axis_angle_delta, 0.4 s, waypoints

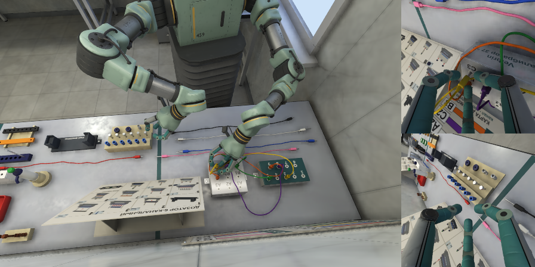R 427 -332 149, -13 -69 -71, 13 70 -70, 28, tips 0 -22 146, 19 11 146, -19 11 147. L 625 -121 95, 28 -55 -79, -35 70 -62, 29, tips 0 21 146, 20 -14 147, -19 -11 146. Base. Camera 802 -242 777, -44 12 -89, 28 96 0

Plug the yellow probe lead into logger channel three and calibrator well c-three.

right position: 0.0 0.0 0.0; gripper: 2.8; thumb: 0.0 0.1 0.0; index: 0.0 0.0 0.0; middle: 0.0 0.0 0.0
left position: -0.2 -0.5 1.0; rotation: 0.82 0.24 -0.52 1.0; gripper: 3.1; thumb: 0.0 0.3 0.1; index: -0.1 0.2 0.0; middle: -0.1 -0.1 0.1
base: 0.0 0.0 0.0
